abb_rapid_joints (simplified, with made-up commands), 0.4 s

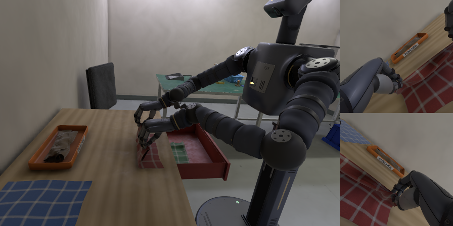R joints 45 38 -67 107 3 -62 68, 601 -122 870, 37 4 -93, 93 8 37, 0, tips 16 40 122, 21 55 125, 4 55 124, -12 51 122, -28 53 109. L joints 58 38 -81 109 6 -65 77, 593 92 889, 37 -5 -93, -92 12 -37, 0, tips 16 -38 126, 22 -50 126, 4 -49 126, -12 -47 121, -28 -49 109. Torso joints 698. Base. Camera 650 769 1279, -19 -91 -36, -98 17 9
T_ROB_R: MoveAbsJ [45.2,38.3,-67.1,106.8,2.9,-62.2,68.5], v10, fine, tool0;
T_ROB_R: g_MoveTo 0.0;
T_ROB_R: Set_thumb [15.9,40.5,122.2];
T_ROB_R: Set_index [21.3,54.8,125.0];
T_ROB_R: Set_middle [3.8,54.6,124.2];
T_ROB_R: Set_ring [-12.5,50.5,122.0];
T_ROB_R: Set_little [-27.6,52.6,109.4];
T_ROB_L: MoveAbsJ [57.9,38.1,-81.4,108.9,6.0,-64.8,77.4], v10, fine, tool0;
T_ROB_L: g_MoveTo 0.0;
T_ROB_L: Set_thumb [16.2,-37.9,125.7];
T_ROB_L: Set_index [22.3,-50.1,125.6];
T_ROB_L: Set_middle [4.3,-49.0,125.7];
T_ROB_L: Set_ring [-12.5,-47.1,121.2];
T_ROB_L: Set_little [-27.9,-49.2,109.3];
Set_torso [697.6];
Set_base [0.0,0.0,0.0];

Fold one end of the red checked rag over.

T_ROB_R: MoveAbsJ [37.7,40.5,-67.4,111.1,-13.0,-59.4,75.7], v80, fine, tool0;
T_ROB_R: g_MoveTo 0.4;
T_ROB_R: Set_thumb [15.9,48.2,119.4];
T_ROB_R: Set_index [20.7,49.0,122.6];
T_ROB_R: Set_middle [4.1,53.4,123.4];
T_ROB_R: Set_ring [-12.5,51.3,122.0];
T_ROB_R: Set_little [-27.8,53.4,109.4];
T_ROB_L: MoveAbsJ [51.2,39.8,-83.8,114.4,-11.3,-67.9,85.7], v100, fine, tool0;
T_ROB_L: Set_thumb [16.2,-57.4,119.0];
T_ROB_L: Set_index [20.3,-39.7,121.7];
T_ROB_L: Set_middle [4.6,-44.8,123.5];
T_ROB_L: Set_ring [-12.5,-47.5,121.2];
T_ROB_L: Set_little [-27.7,-49.9,109.3];
Set_base [0.1,0.0,0.0];
